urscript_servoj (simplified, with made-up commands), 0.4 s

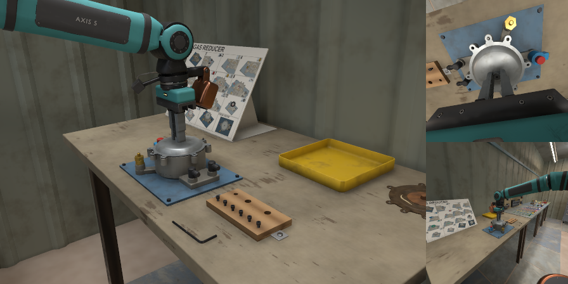R joints 8 7 100 0 74 -1, 699 -96 97, 0 0 -100, 13 99 0, 15. Base. Camera 194 -791 383, 62 70 -34, 74 -68 -5
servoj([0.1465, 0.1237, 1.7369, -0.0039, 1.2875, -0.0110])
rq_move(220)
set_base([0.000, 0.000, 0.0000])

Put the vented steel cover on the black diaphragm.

servoj([0.1467, 0.1235, 1.7395, -0.0048, 1.2839, -0.0109])
rq_move(186)
set_base([0.000, 0.000, -0.0001])
